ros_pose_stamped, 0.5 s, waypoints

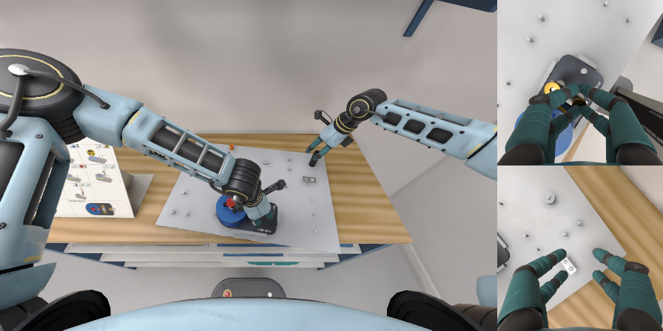R 551 -250 143, 20 21 -96, 70 -71 0, 37, tips 19 -27 131, 19 27 131, -19 27 131, -19 -27 131. L 333 -39 94, 10 -23 -97, -92 -39 0, 0, tips 19 6 130, 19 -7 131, -19 -5 129, -19 8 129. Base. Head 0 52. Camera 128 -2 586, 62 0 -78, 0 -100 0
right_pose: {position: {x: 0.5507, y: -0.2495, z: 0.1434}, orientation: {x: -0.914, y: -0.377, z: -0.136, w: 0.059}}
right_gripper: {position: 0.0373}
right_thumb: {thumb_x: 0.0187, thumb_y: -0.0266, thumb_z: 0.1308}
right_index: {index_x: 0.0186, index_y: 0.0269, index_z: 0.1308}
right_middle: {middle_x: -0.0186, middle_y: 0.0268, middle_z: 0.1308}
right_ring: {ring_x: -0.0186, ring_y: -0.0268, ring_z: 0.1311}
left_pose: {position: {x: 0.3333, y: -0.0393, z: 0.0944}, orientation: {x: 0.828, y: -0.546, z: 0.107, w: 0.071}}
left_gripper: {position: 0.0000}
left_thumb: {thumb_x: 0.0186, thumb_y: 0.0056, thumb_z: 0.1303}
left_index: {index_x: 0.0186, index_y: -0.0074, index_z: 0.1305}
left_middle: {middle_x: -0.0186, middle_y: -0.0050, middle_z: 0.1290}
left_ring: {ring_x: -0.0186, ring_y: 0.0079, ring_z: 0.1292}
base: {forward: 0.0000, left: 0.0000, turn_left: 0.000}
head: {pan: 0.001, tilt: 0.899}

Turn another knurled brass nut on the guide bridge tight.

right_pose: {position: {x: 0.5513, y: -0.2493, z: 0.1433}, orientation: {x: -0.915, y: -0.377, z: -0.135, w: 0.058}}
right_gripper: {position: 0.0374}
right_thumb: {thumb_x: 0.0187, thumb_y: -0.0267, thumb_z: 0.1308}
right_index: {index_x: 0.0186, index_y: 0.0270, index_z: 0.1308}
right_middle: {middle_x: -0.0186, middle_y: 0.0275, middle_z: 0.1316}
right_ring: {ring_x: -0.0186, ring_y: -0.0266, ring_z: 0.1311}
left_pose: {position: {x: 0.3189, y: -0.0364, z: 0.0909}, orientation: {x: 0.393, y: -0.910, z: 0.051, w: 0.122}}
left_thumb: {thumb_x: 0.0186, thumb_y: 0.0046, thumb_z: 0.1293}
left_index: {index_x: 0.0186, index_y: -0.0044, index_z: 0.1285}
left_middle: {middle_x: -0.0186, middle_y: -0.0038, middle_z: 0.1288}
left_ring: {ring_x: -0.0186, ring_y: 0.0067, ring_z: 0.1290}
base: {forward: 0.0000, left: 0.0001, turn_left: 0.000}
